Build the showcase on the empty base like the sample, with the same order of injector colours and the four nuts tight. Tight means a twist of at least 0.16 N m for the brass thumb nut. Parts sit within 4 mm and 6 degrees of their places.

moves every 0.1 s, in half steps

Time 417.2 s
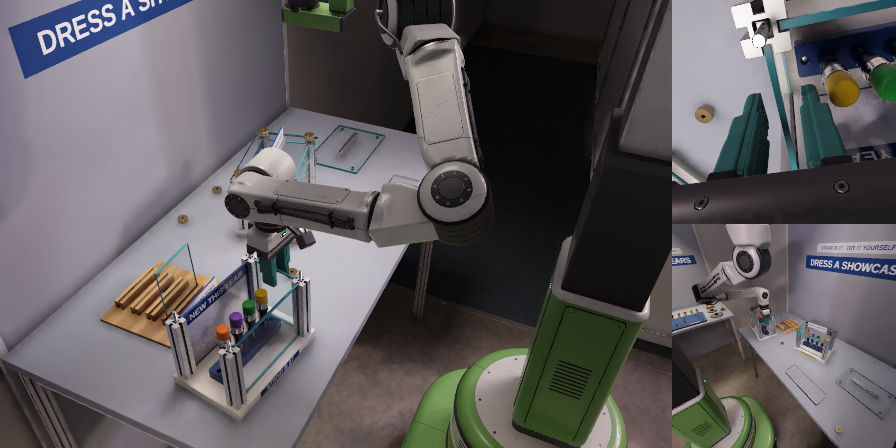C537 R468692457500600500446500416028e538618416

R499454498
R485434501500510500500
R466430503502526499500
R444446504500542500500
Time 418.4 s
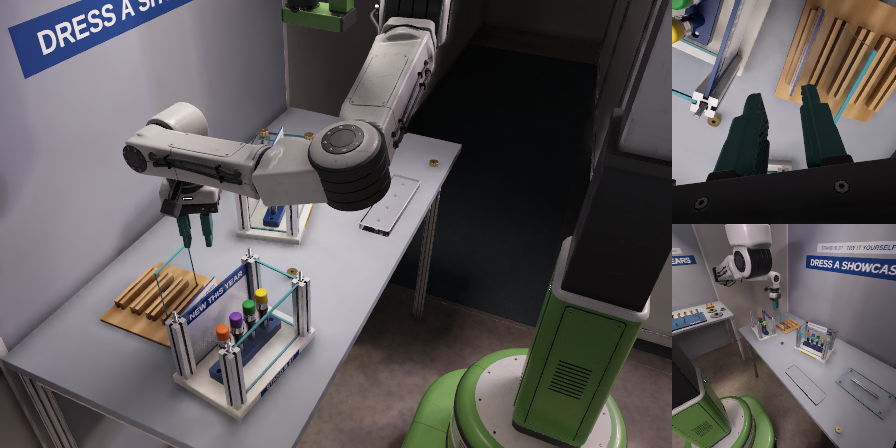C537 R431672459501600500400501497028e499601415

R420488505499562503500
R429488505501554502500e440480522
R444490503500544500500
R465494501500528500500
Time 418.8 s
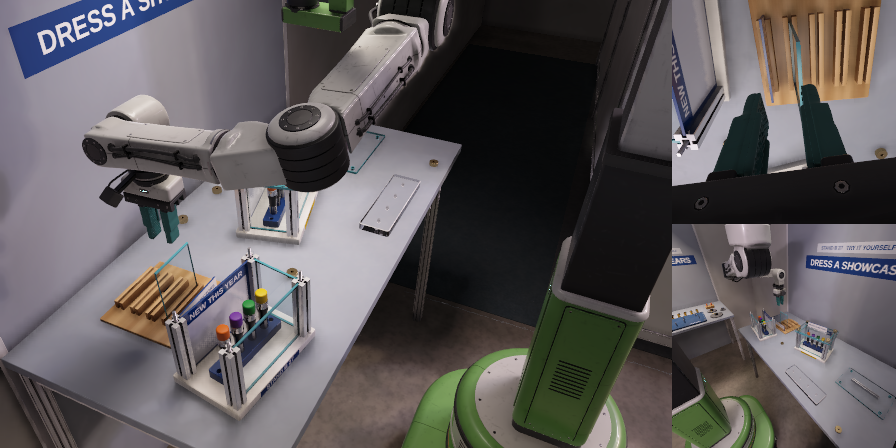C537 R416670460501600500407501536028e486597419

hold
hold
hold
hold
hold
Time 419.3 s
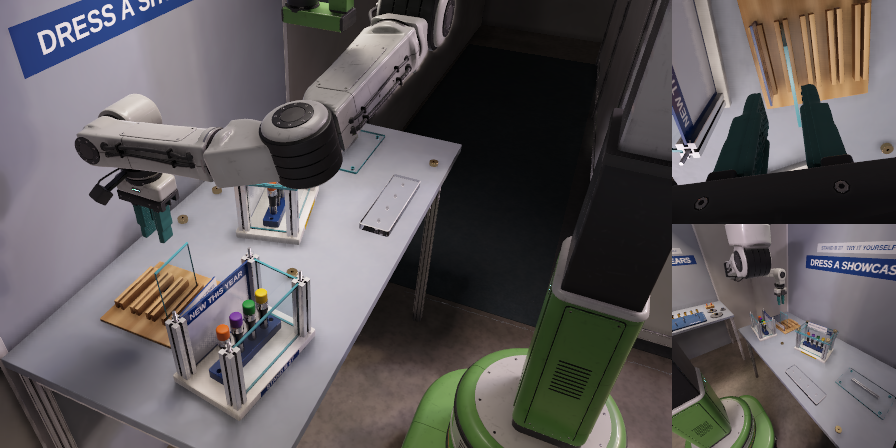C537 R414670460500600500409500541028e485597420

hold
hold
R503500501
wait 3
R504520509
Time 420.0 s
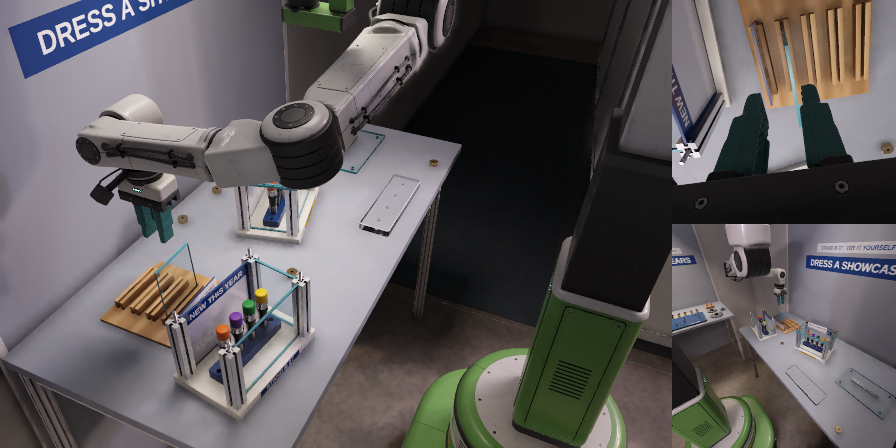C537 R414670460500600500409500541028e485597420

R509542518
R510560526
R512566525
R510570522e497534512
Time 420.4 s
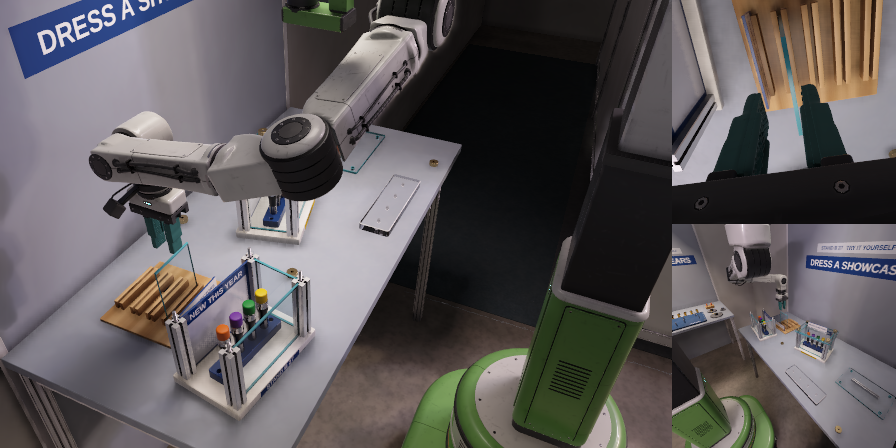C537 R416682465500600500409500541028e484604422

R507568514
R503558505
R501542502
R500522500
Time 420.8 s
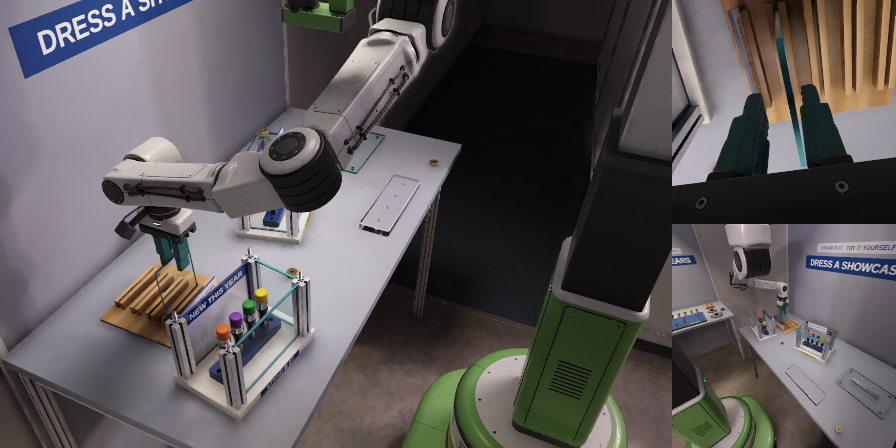C537 R417694467501600500409500541028e484611425

hold
hold
hold
hold
R500500500498500501472
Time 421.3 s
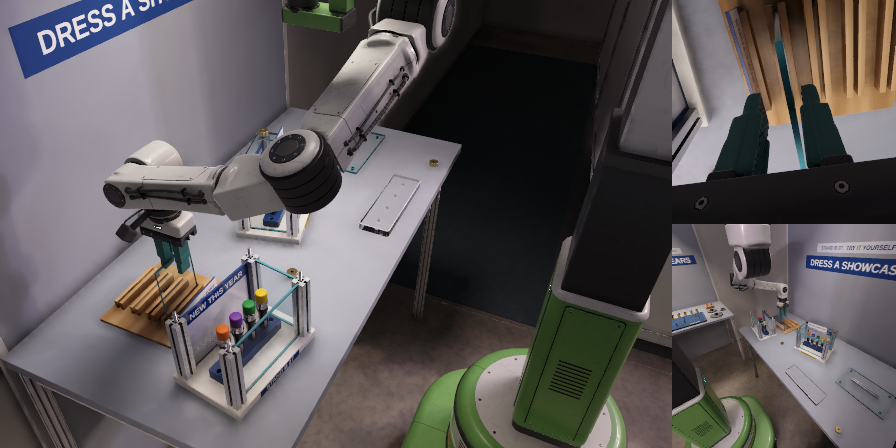C537 R417695467500600500409500541028e484611425

hold
hold
hold
hold
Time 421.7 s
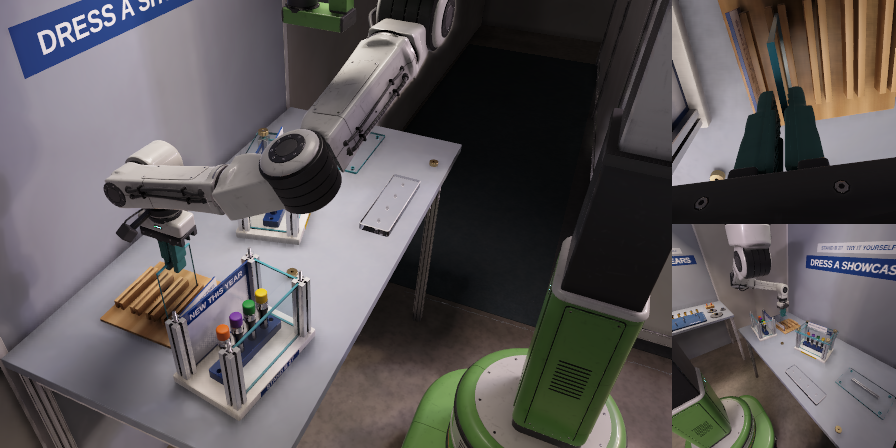C537 R417695467500600499409500541005e484611425

hold
hold
hold
R502494499
R502468499
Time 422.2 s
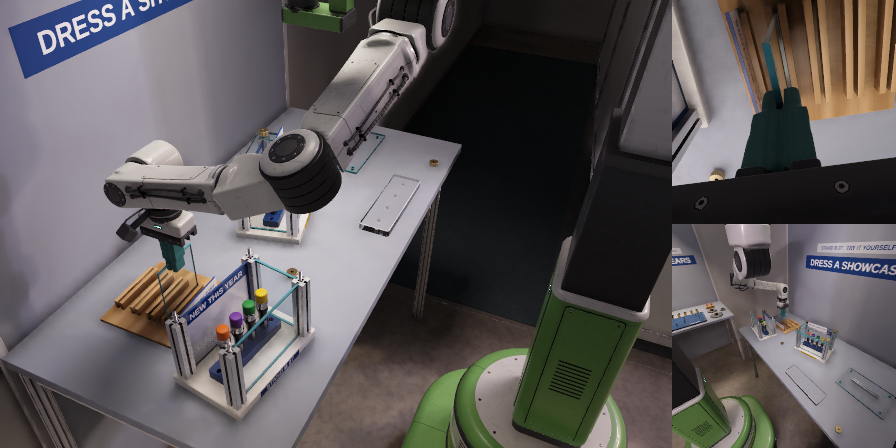C537 R417695467500600499409500541003e484611425

R503440496502498499500
R506416486502488499500
R512404470500476500500e524450471
R520402455500464500500e536444465
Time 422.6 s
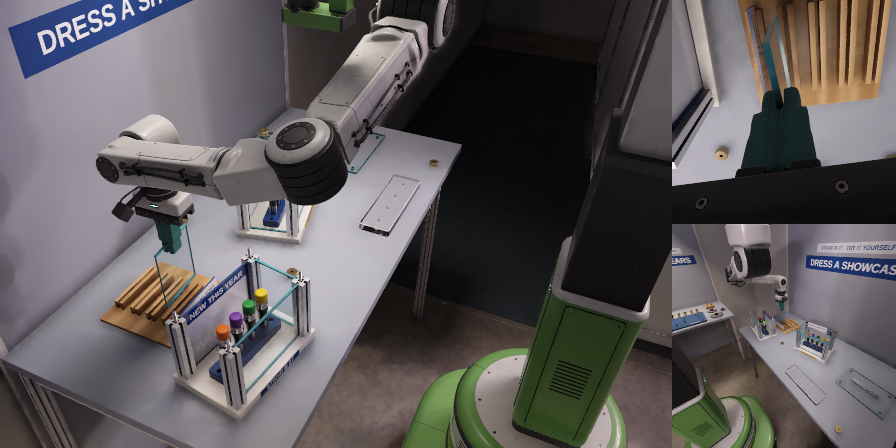C537 R419679464500600500405500532003e487603420

R528410442500456500500
R531416436500450500500
R532418433500448500500
R533426426499442498500
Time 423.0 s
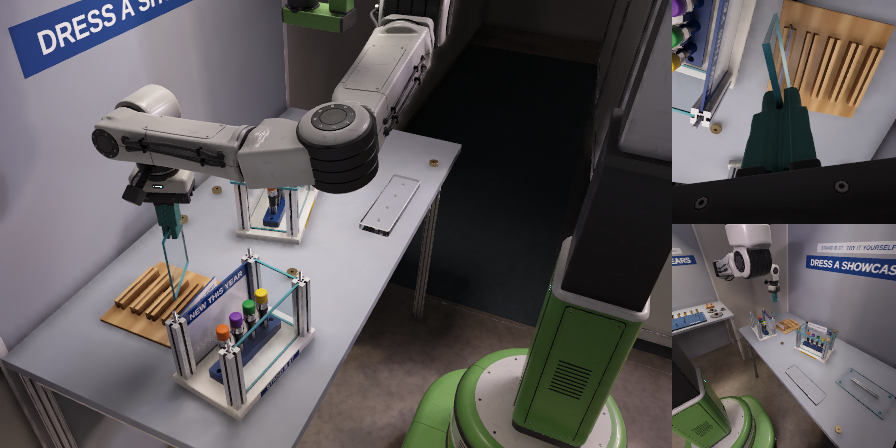C537 R425660450499600500400499497003e498593413

R537436420499438498500e562466477
R539448415500434500500e566470480
R541458414500432500500e563474483
R541468414500432500500e558480488
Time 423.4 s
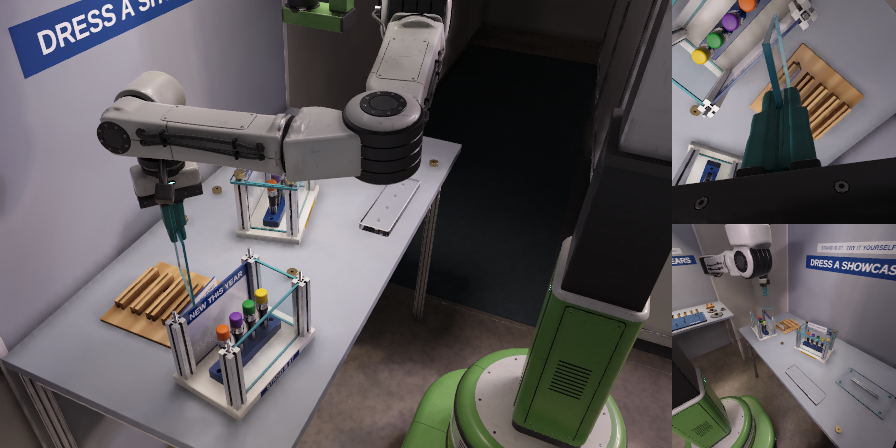C537 R433648433500600500413500451003e512587409

R539474415500434500500
R535496421500440500500
R531522434500448500500
R518542463500470500500
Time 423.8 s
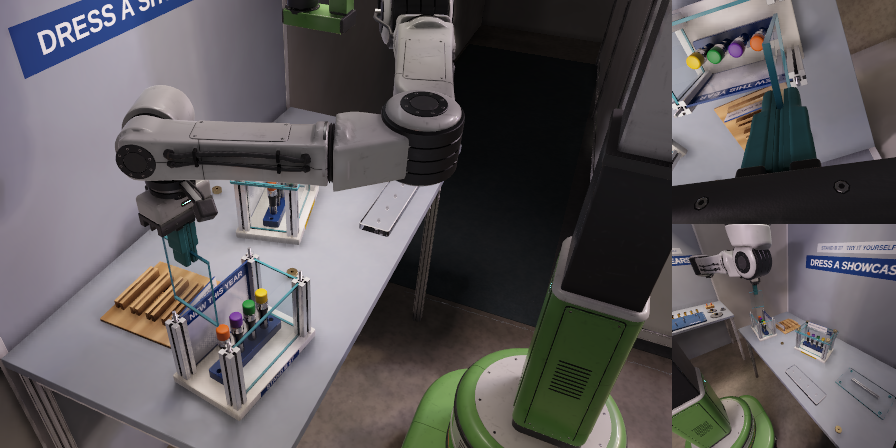C537 R440648416500600500443500418003e522587407

R507548488500490500500
R502534499
hold
R500500500
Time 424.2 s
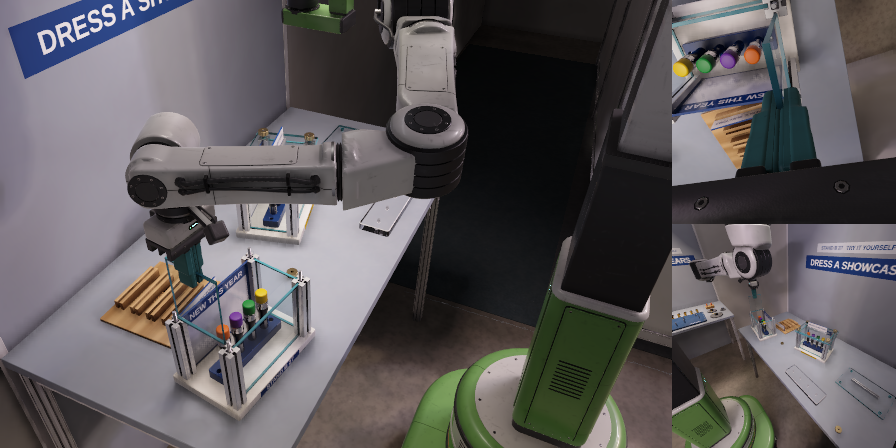C537 R441654414500600500447500415003e523592408

Re496492500
hold
hold
hold
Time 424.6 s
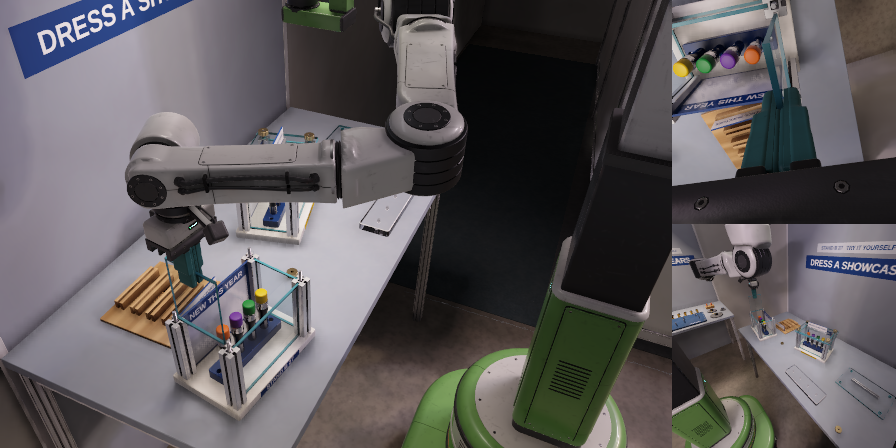C537 R441655414500600500447500415003e523591408

R500504500
R501508502
R501510502
R500508500
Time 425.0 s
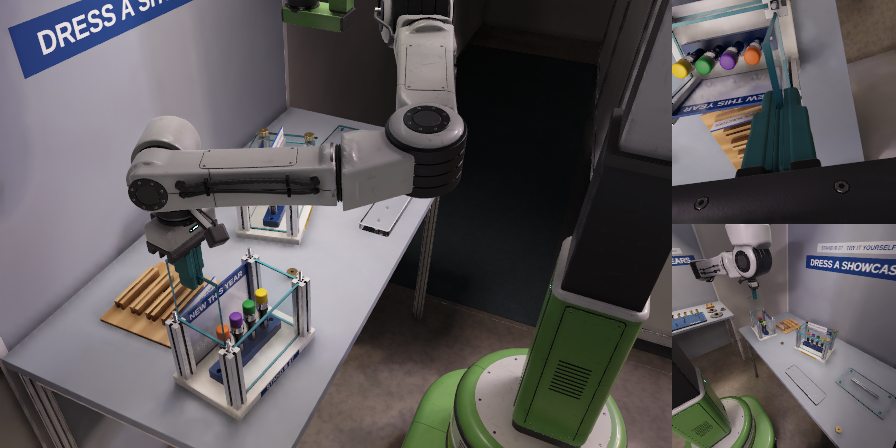C537 R441656414500600500447500416003e523592408

R500508500
R500508500
R500508500
R500508500
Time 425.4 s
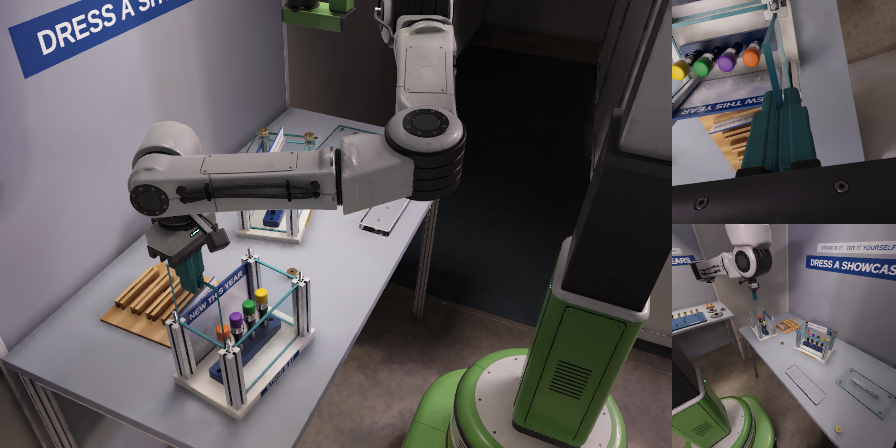C537 R441658414500600500447500416003e523593408

hold
hold
hold
R500520500
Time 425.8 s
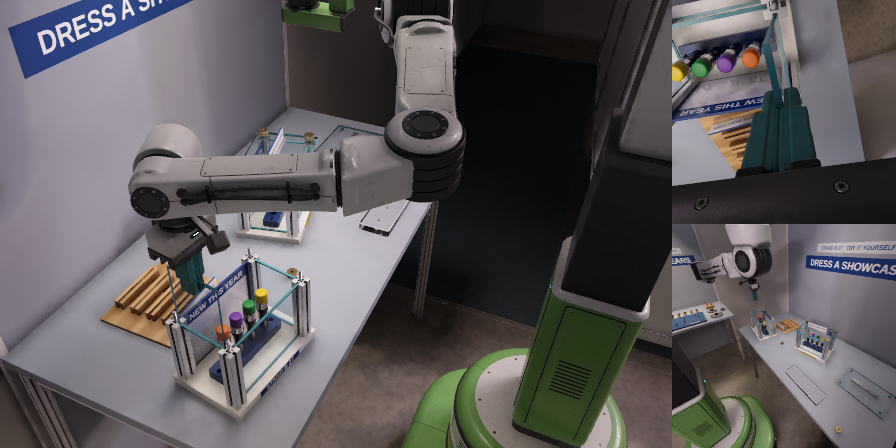C537 R441659414500600500447500415003e523593408

R500542500
R501560502
R500568500e497536508
R500574500e495536509
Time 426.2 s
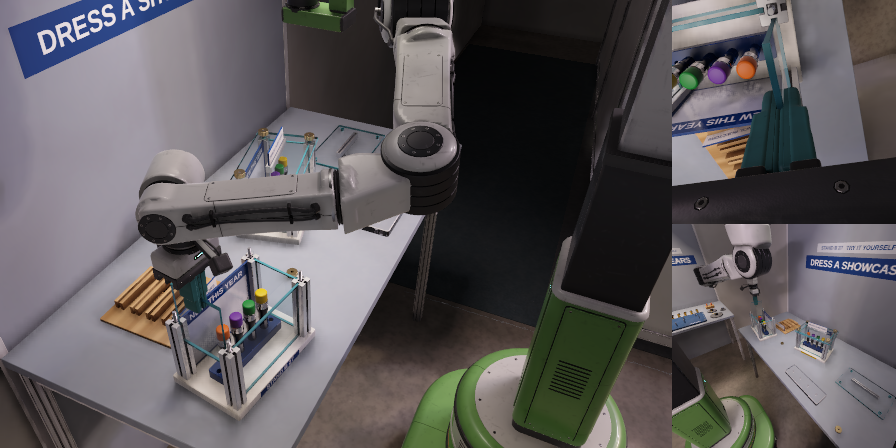C537 R441671414500600500447500415003e523600409

R500576500e498536510
R501572502e496536511
R500566500e494534512
R500552500
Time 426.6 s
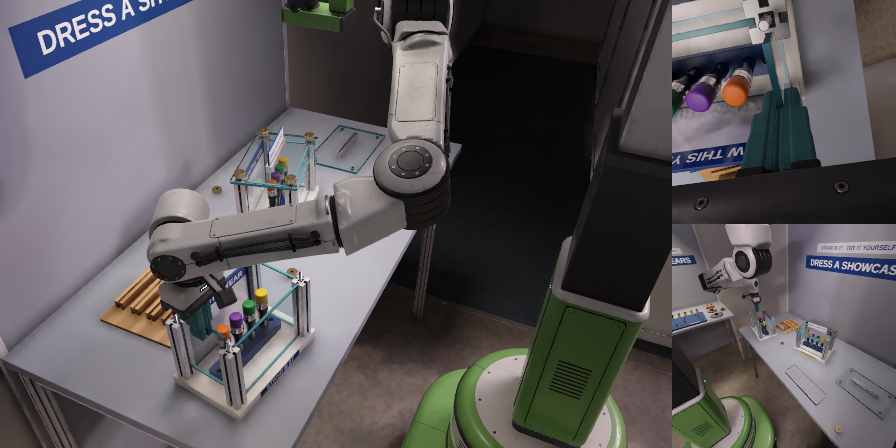C537 R441686414500600500447500415003e521608412

R500536500
R501522502
R500510500
hold
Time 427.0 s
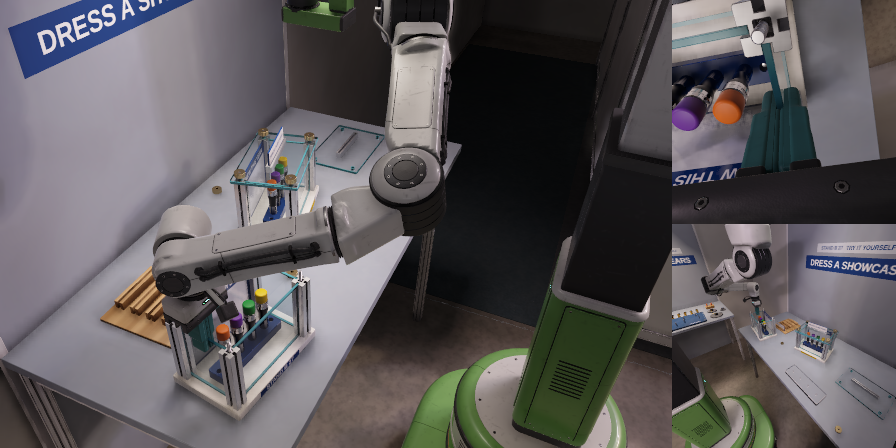C537 R441692414500600500447500416003e521611413

R502500499
hold
hold
R500500500500500500533
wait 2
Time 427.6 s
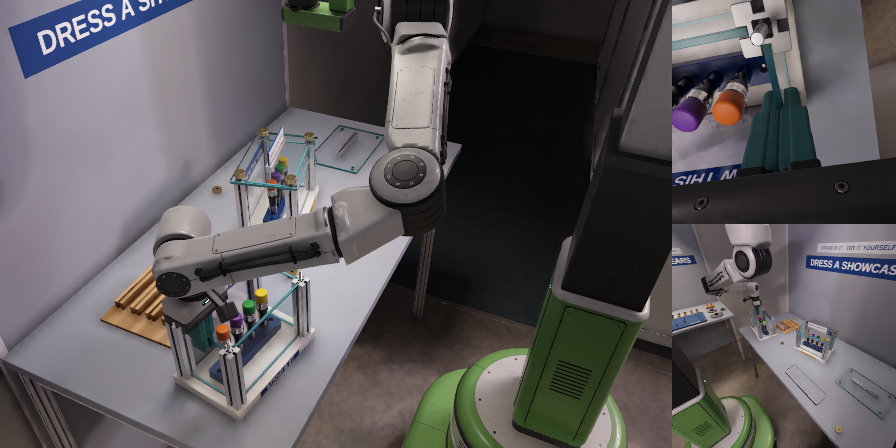C537 R441692414500600500446500416003e521611413

hold
hold
hold
hold
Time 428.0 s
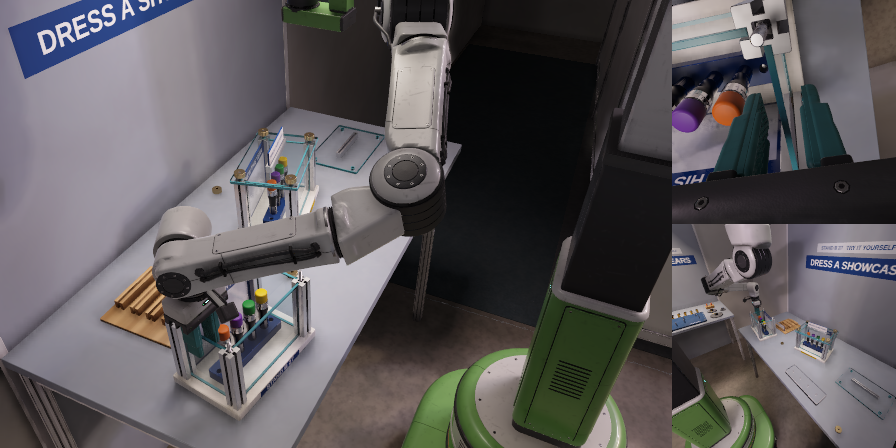C537 R441692414500600500446500416032e521611413

hold
R500494500
R501470502
R503442505
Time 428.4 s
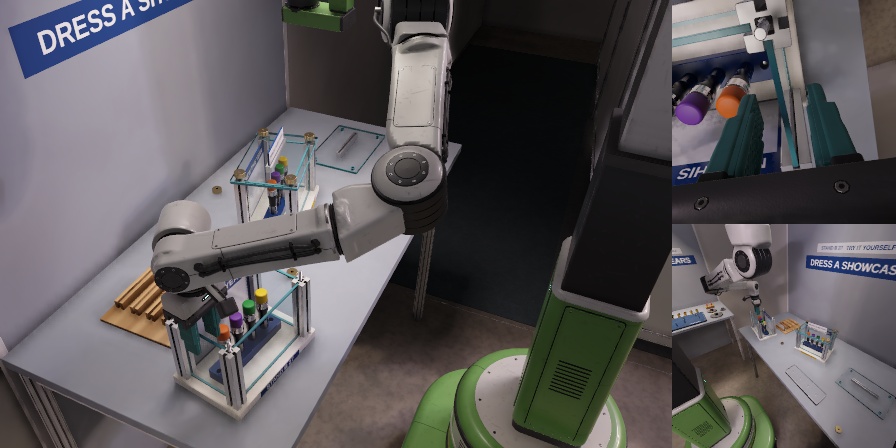C537 R441688415500600500447500415036e521610412

R508432530500506500500
R516440561500512500500e515468489
R524462586500518500500e514480493
R531484601500520500500e510494497
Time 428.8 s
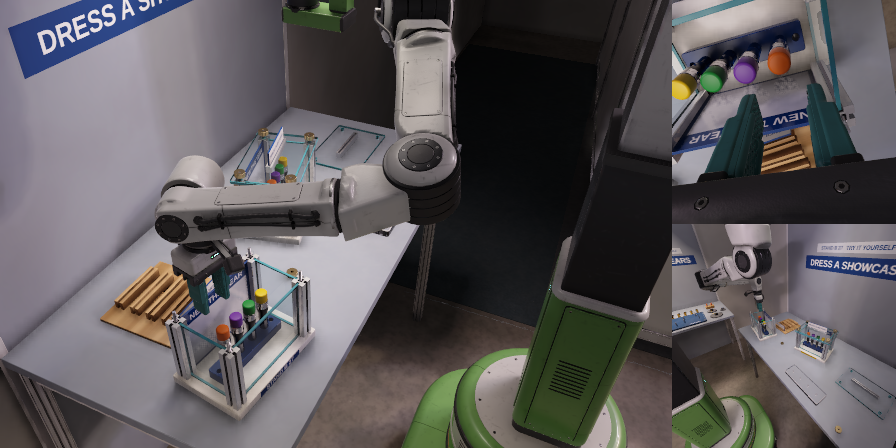C537 R445677428499600499438499421036e524604410

R530494608502520499500e504504500
R530496608502520499500e492504502
R530496608500522500500
R530498610500522500500
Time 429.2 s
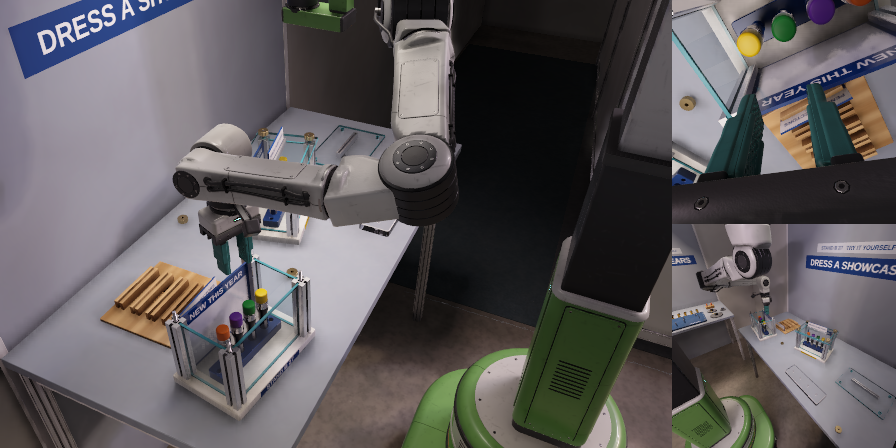C537 R452677451499600499427499432036e523605411

R530498608502522499500
R530498608502522499500
R530498608500520500500
R530498608500520500500
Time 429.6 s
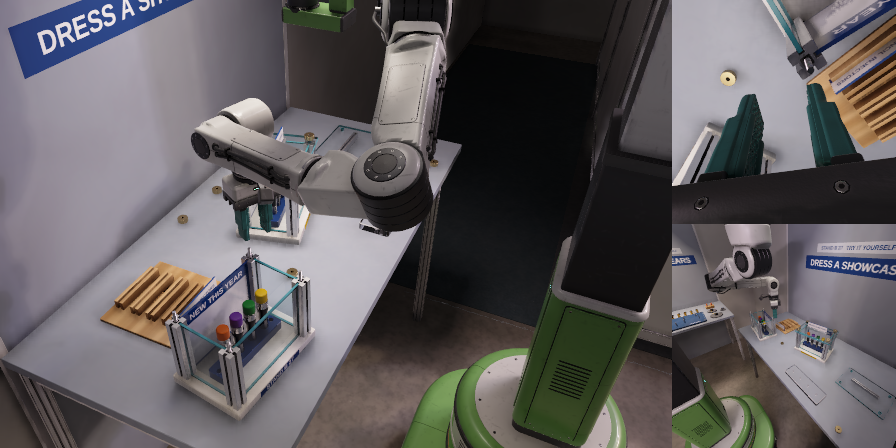C537 R458676474499600500417499444036e515609413

R531498607501522497500
R530498608501522497500
R530498608500520500500
R530500608500520500500
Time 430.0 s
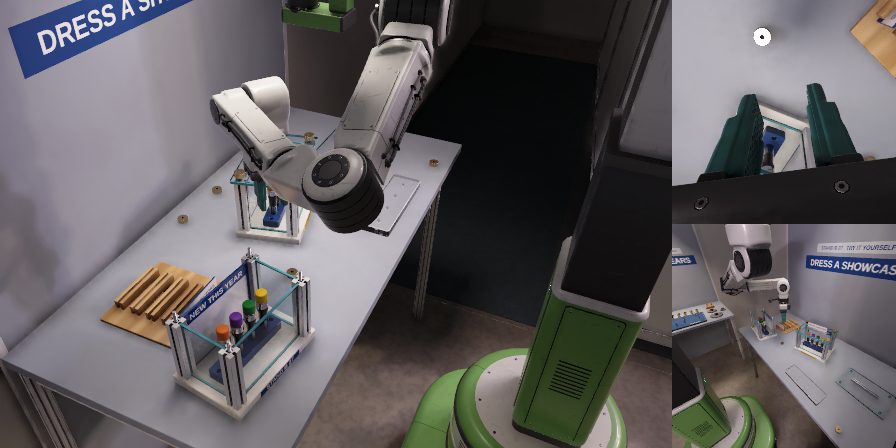C537 R465676497500600500410499457036e499615420

R531498607502522499500
R531498607500522500500
R531498607500520500500e404536586
R530500608500520500500e393514596
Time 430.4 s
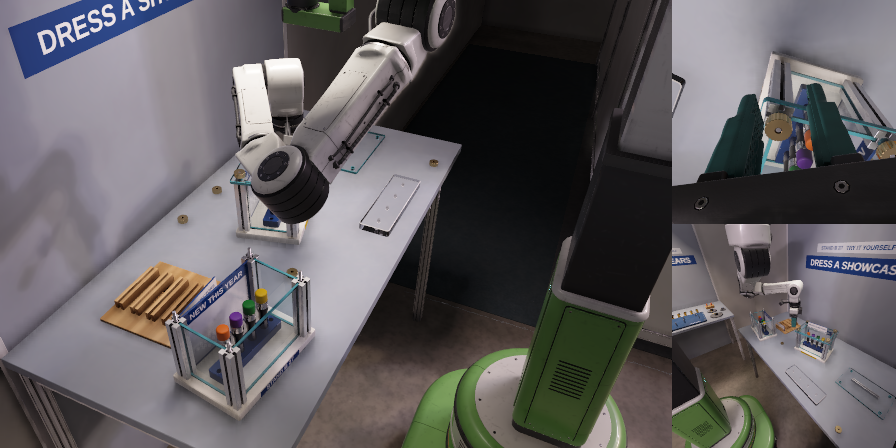C537 R471676520500600500404500472036e479624436

R530500608502522499500e395504606
R530498608500522500500e396492616
R531498607500522500500e414500626
R530498608502522499500e440514629
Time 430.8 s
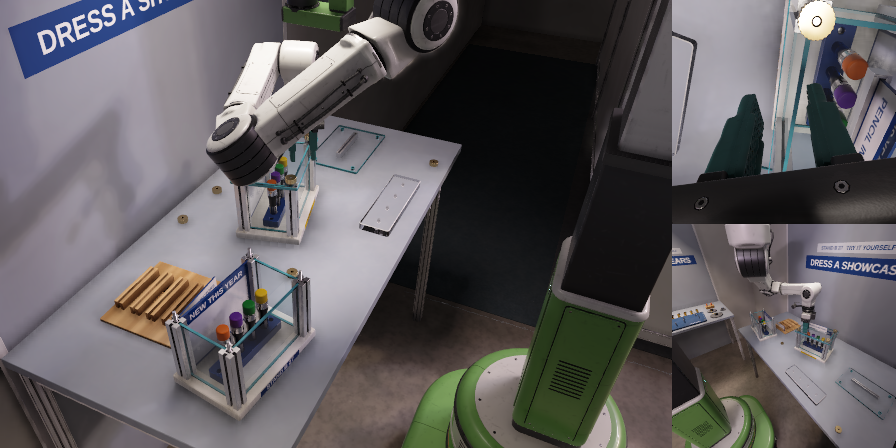C537 R478676543500600499401500488036e457624461

R530500608502520499500e453516629
R530498608500520500500e449488635
R532498609501522502500e460482634
R532498609503522501500e480492629
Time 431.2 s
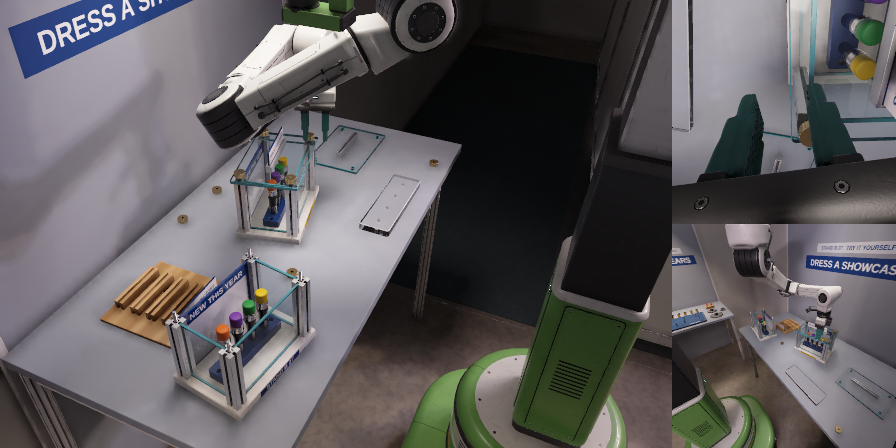C537 R484676566500600499400500504036e448623490

R531500607502520499500e494500622
R530500608502520499500e503498618
R529510606502522499500e513498611
R530522603500522500500e522500605
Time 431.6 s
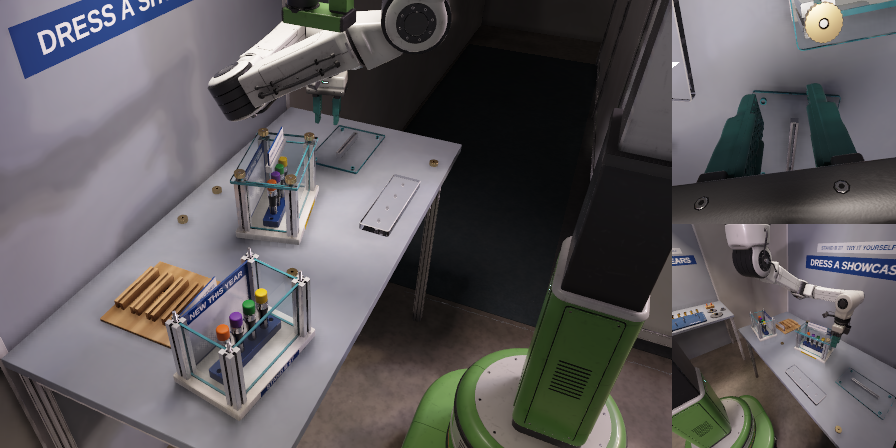C537 R491677589500600499402500519036e448623515

R529530602501520502500e528500600
R527532602503520501500e532498595
R527534602502520499500e537498591
R526532601502520499500e544500588
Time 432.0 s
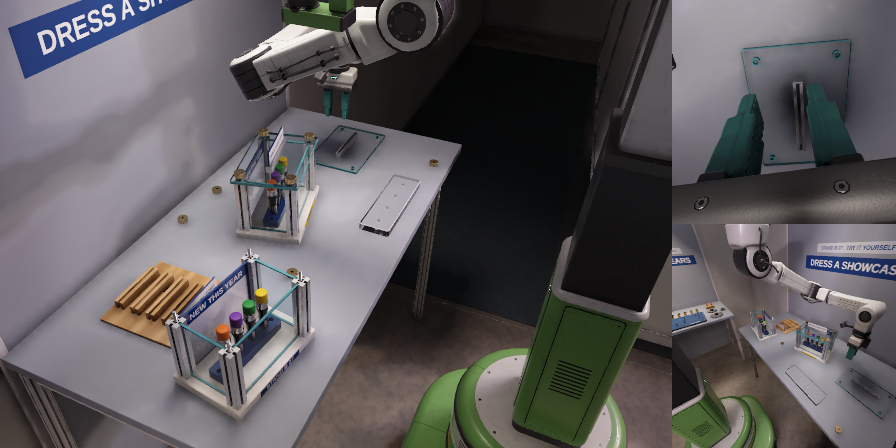C537 R497684611500600499406501533036e455622537

R524528586503518501500e545508571
R517522567503514501500
R509514538
R502504513
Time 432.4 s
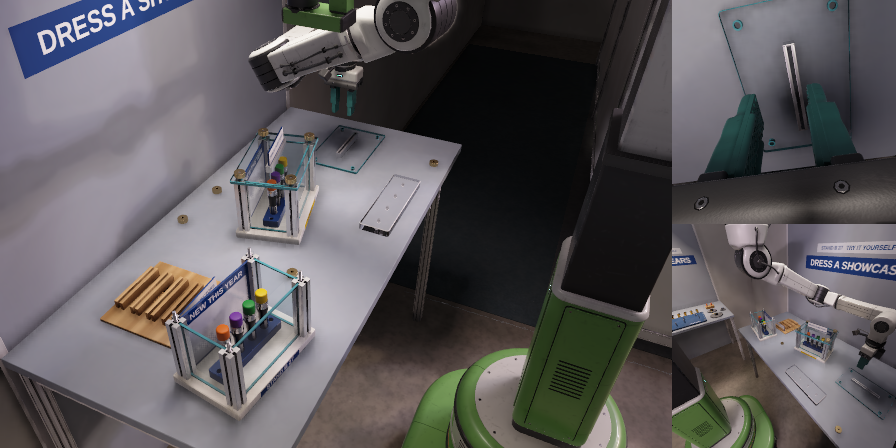C537 R501688623500600500409500541036e463623549

R498500501
hold
hold
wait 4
R503522512
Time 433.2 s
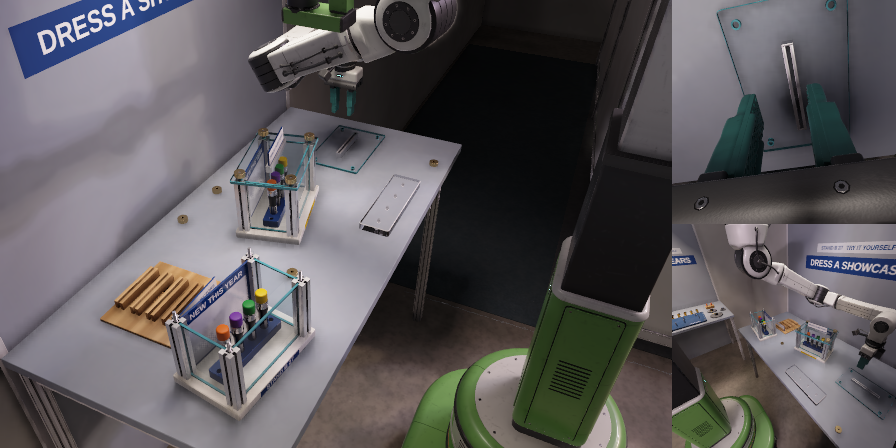C537 R501688623500600500409500541036e463623549

R508546525
R510564535
R509568538
R511572537
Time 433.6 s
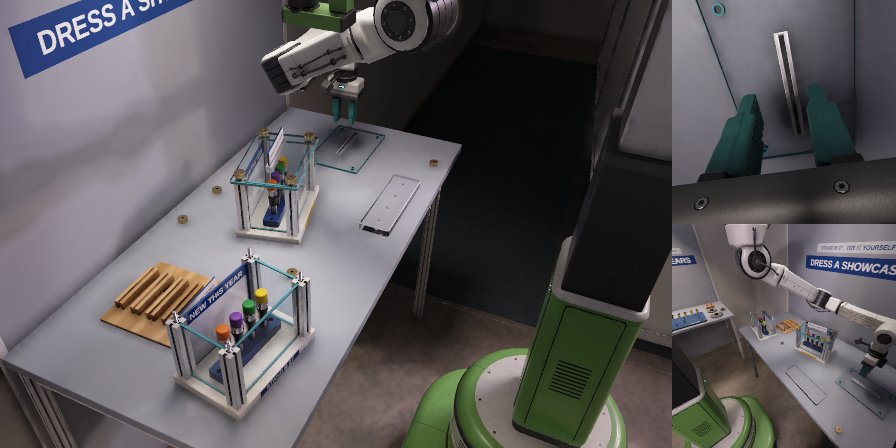C537 R502700630500600500409500541036e471627554

R513572536
R509576529
R506576522e549514528
R503566510
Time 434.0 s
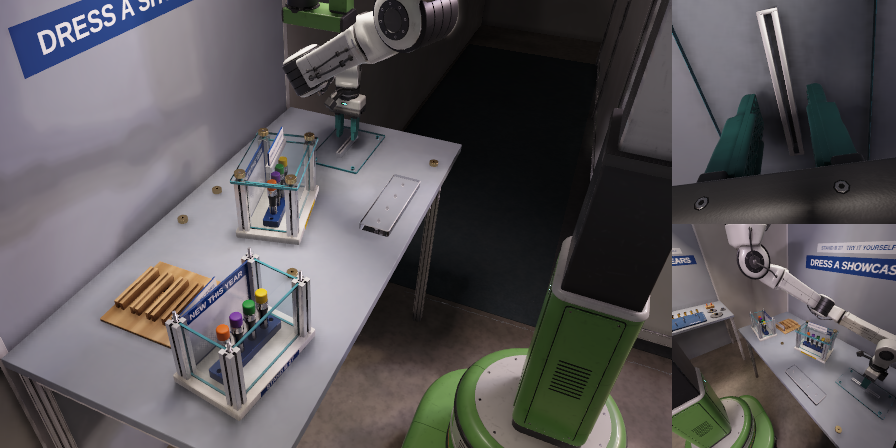C537 R504716636500600500409500541036e482631561

R502548504
R500526500
hold
hold
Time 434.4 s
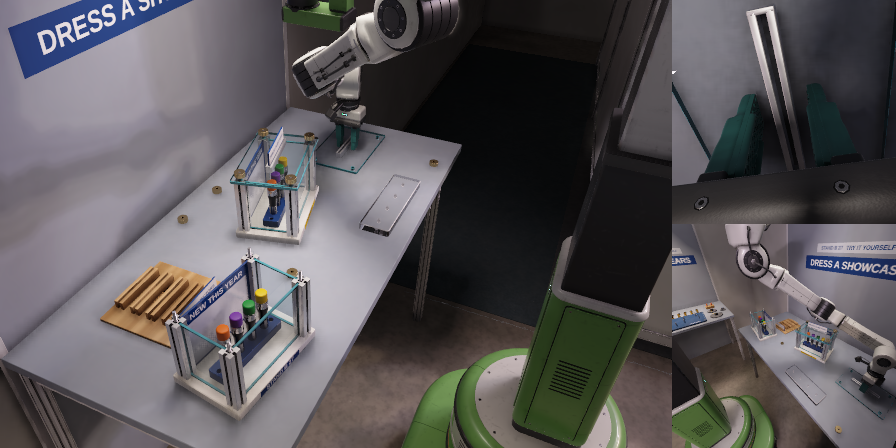C537 R505723636500600500409500541036e485633562

hold
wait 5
R501498502500500500464
hold
hold
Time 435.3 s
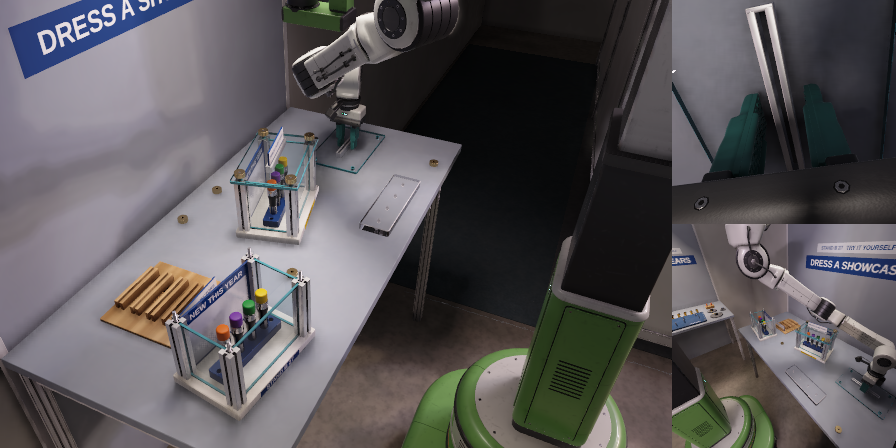C537 R505723637500600500409500541027e486632562

hold
hold
hold
hold
hold
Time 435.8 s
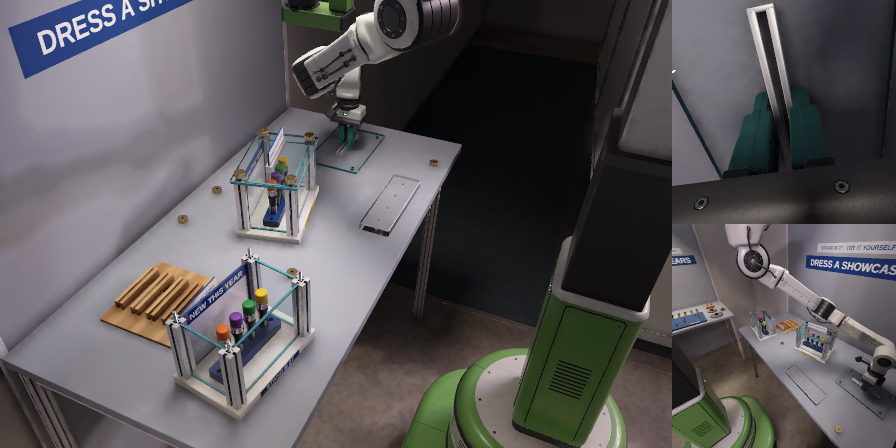C537 R505723637500600500409500541015e486632562

R501484497
R499456494
R492424484
R487408464e432476464
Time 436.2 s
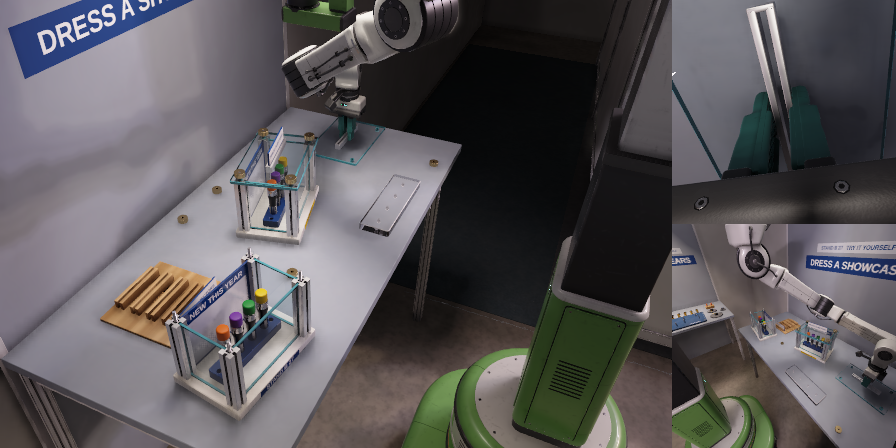C537 R504712634500600501409500541015e480631559

R482400449
R480400441497502499500
R479402437
R480404436
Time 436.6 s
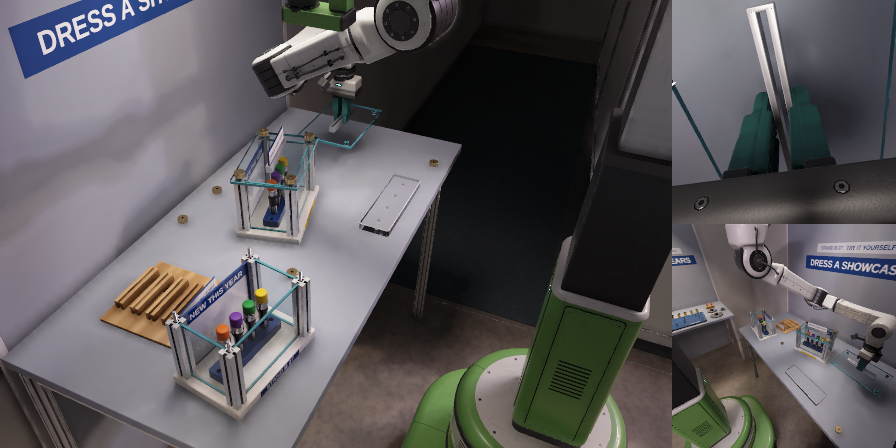C537 R499692621500600500409500541015e465626548

R480404436500502500500e444470449
R480406436e448466452
R477412429e453468447
R475422419e455474435
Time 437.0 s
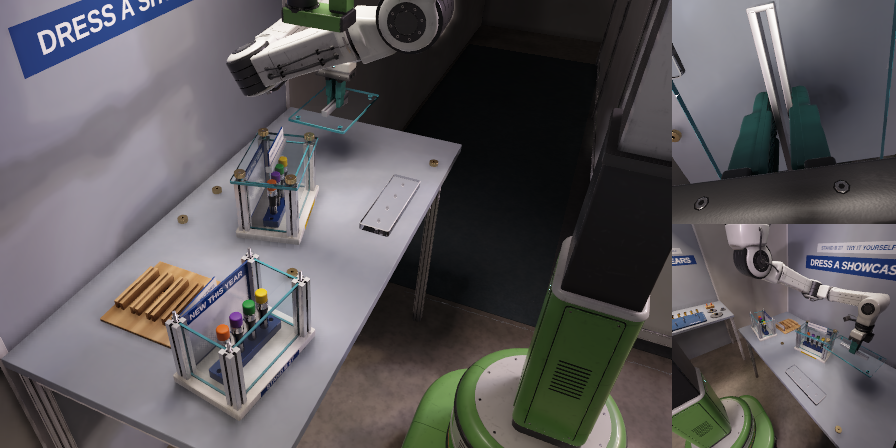C537 R495673607500600500409499542015e454620537

R472438409499502498500e458480422
R470454401
R470470397498502501500e467488403
R469484393498504501500e466470397
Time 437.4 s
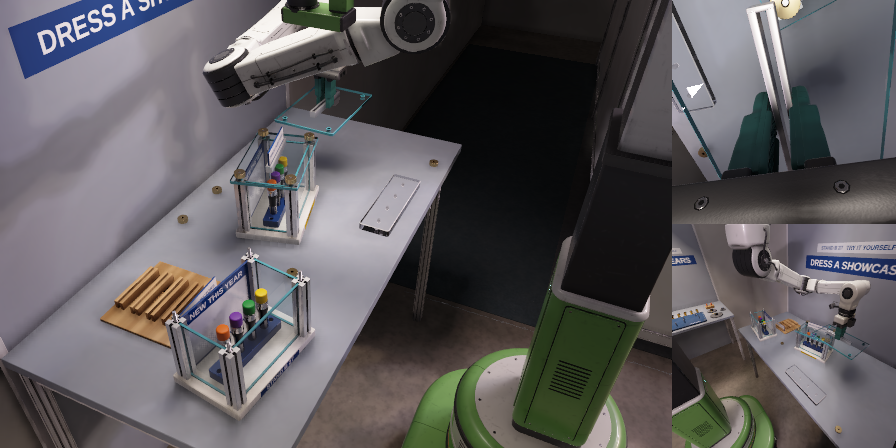C537 R488665586500600500410499544015e446617519

R470494390e471468388
R469496389e484480379
R470496390500502500500e497488373
R471496389e507484370
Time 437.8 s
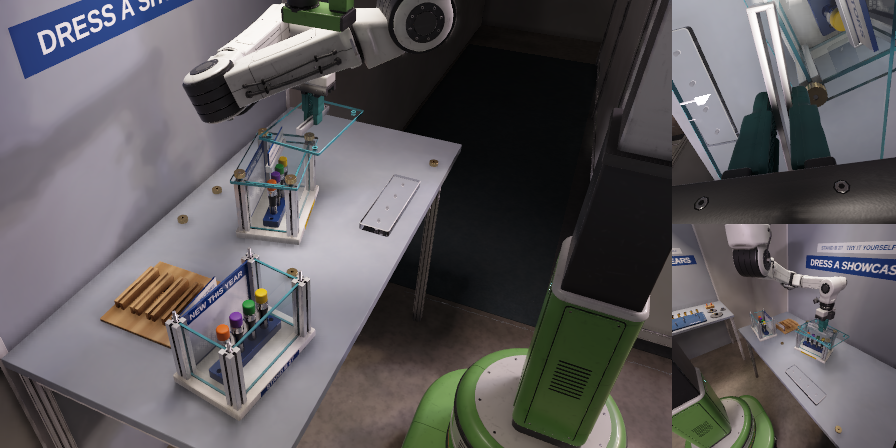C537 R481665563500600501411499546015e442612493

R471498389497502499500e514480367
R471496389497502499500e526476365
R471496389500502500500e540470366
R473496389500502500500
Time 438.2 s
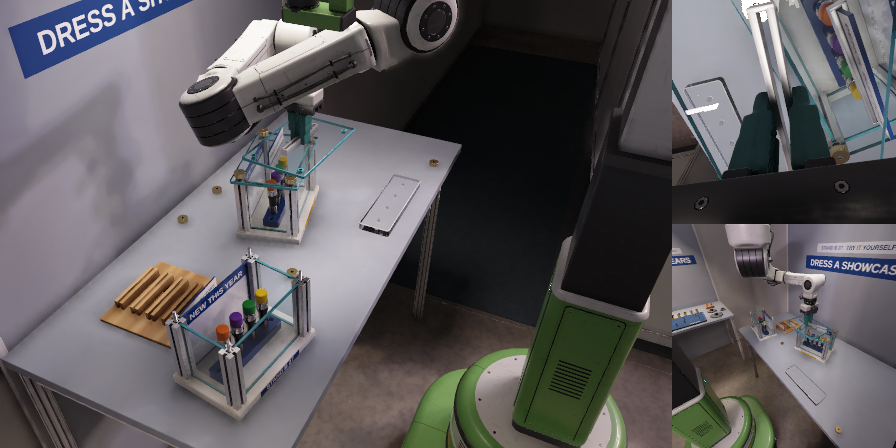C537 R475665539500600500412500547015e448608464

R476498390
R474496390500502500500
R474496390500502500500
R476496390498502501500
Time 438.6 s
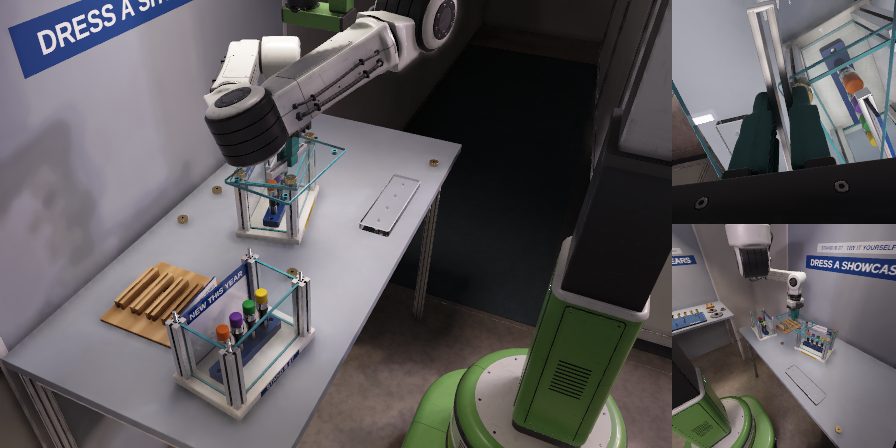C537 R470665515500600501413500549015e464599436

R478498389498502501500
R476498390
R476498390e616464427
R478498389498502501500e615470440
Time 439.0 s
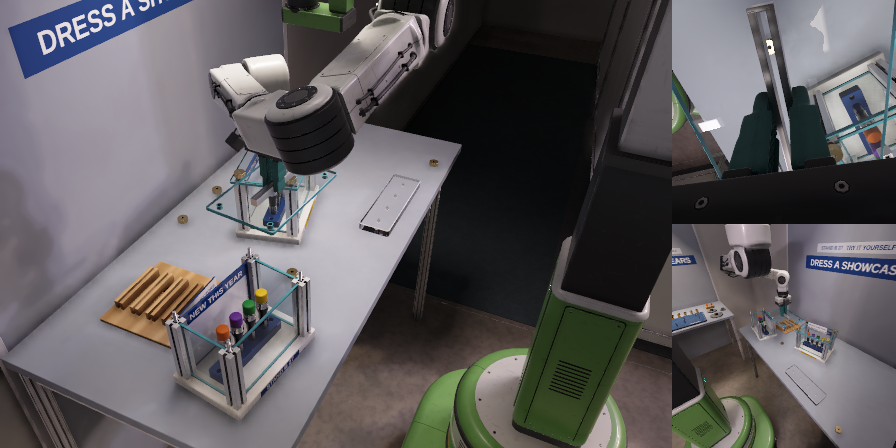C537 R464666492500600500413500550015e488590417

R479500388e608464453
R480500390500502500500
R479500391500502500500
R480500390
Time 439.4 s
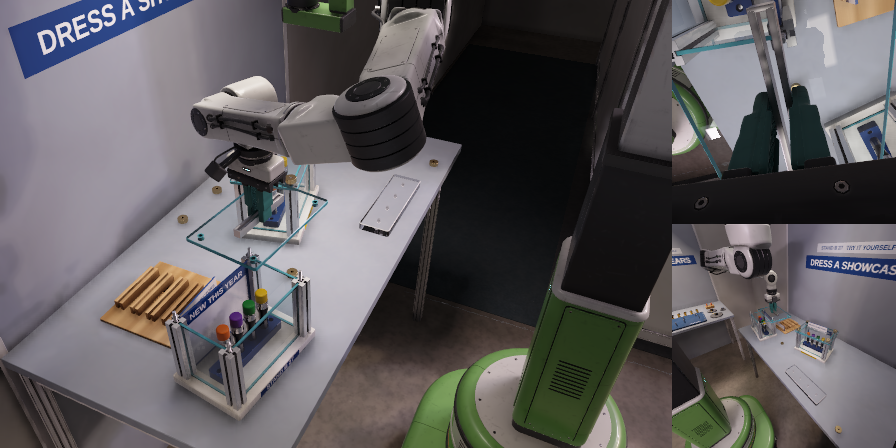C537 R460666468500600500414500551015e509583409

R481500387498502501500
R482500389
R481504391498502501500
R485510394e537492498
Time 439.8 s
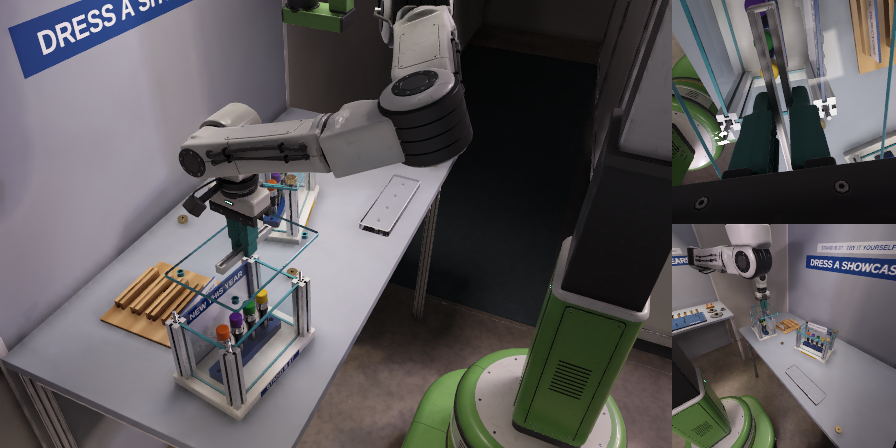C537 R456668445500600500415500552015e522580407

R488522415500502500500
R493538452
R497538484
R499520498
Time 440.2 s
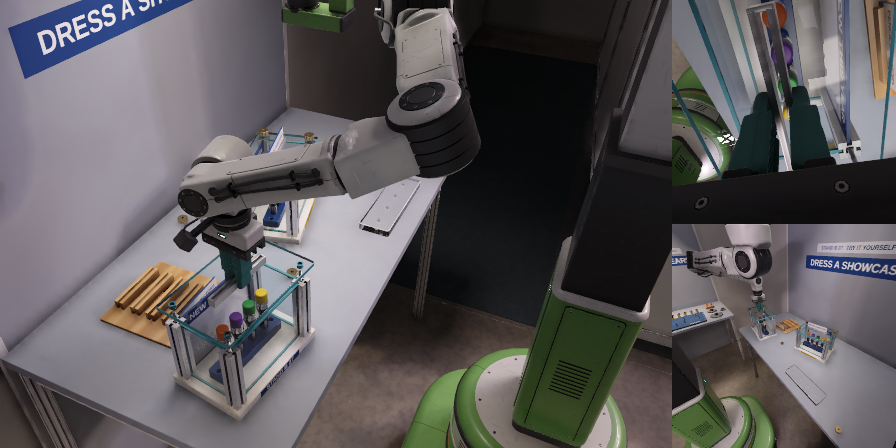C537 R454675435500600500415500553015e525584407

hold
R501496502
hold
R500498500
R500502500500502500500
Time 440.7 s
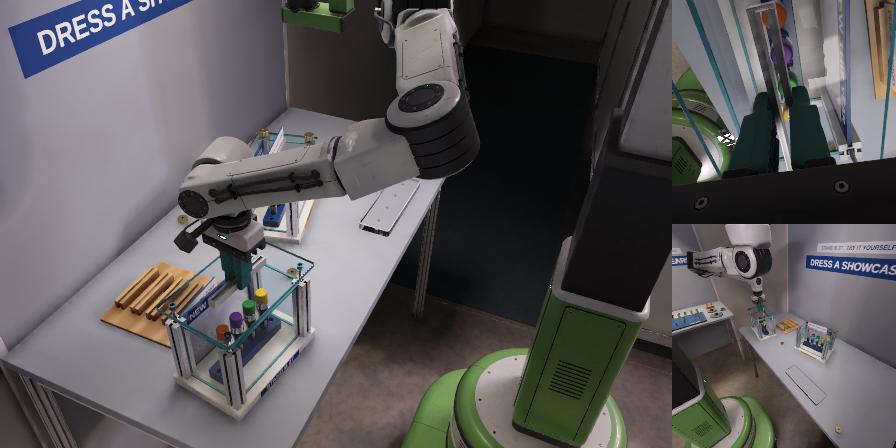C537 R454675435500600500415500553015e525584407

R498506501
R500506500
R500506500502500499500
R500508500
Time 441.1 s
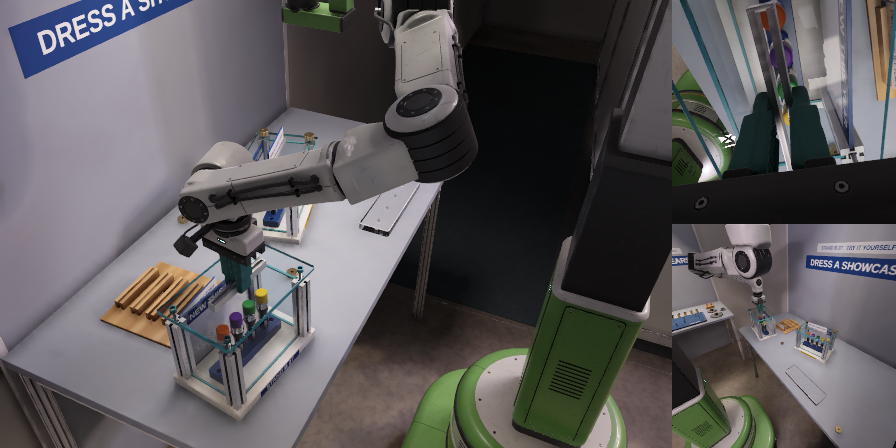C537 R454677435500600501416500554015e525585407

R501508502
R501508502
R500508500
R500508500
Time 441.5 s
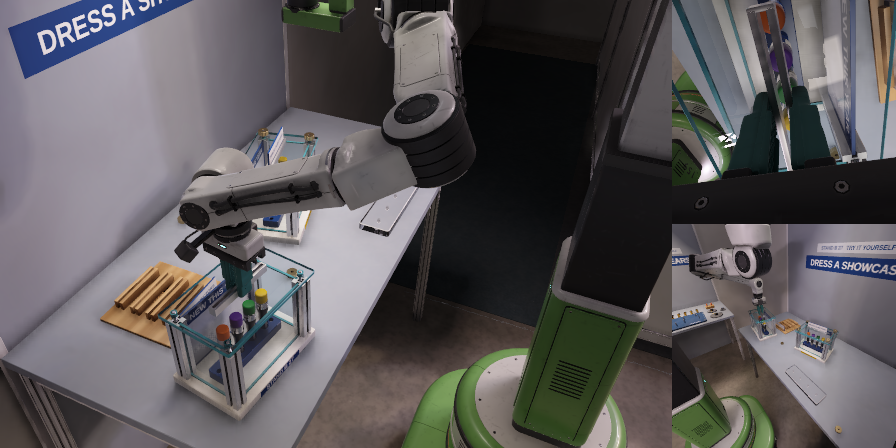C537 R454680435500600501416500554015e524587407

R500506500
R500506500
R500508500
R500508500
